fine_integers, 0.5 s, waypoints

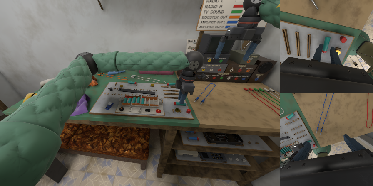R 727 -306 1087, 0 0 -100, 0 -100 0, 110. L 626 -113 874, 0 0 -100, -99 -10 0, 26. Base. Camera 149 15 1228, 80 17 -57, 21 -98 0
72699,-30630,108719,31410,4,-23,11000,62608,-11312,87434,-23332,21013,24,2608,0,0,0

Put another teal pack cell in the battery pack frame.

72750,-30672,108672,31419,2,-28,11000,62806,-11378,85122,-23351,20996,17,2608,3,2,4
